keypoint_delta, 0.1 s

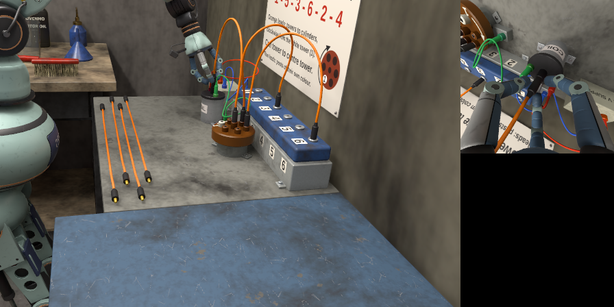R -28 408 1442, 45 86 -22, 3 23 97, 28, tips 0 -22 147, 19 11 146, -20 11 147. Base. Camera 552, 4 42 91, 100 -8 0

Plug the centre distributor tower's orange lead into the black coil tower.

R492495504499502507499498490t500503499i497498499m503499498 B500500500
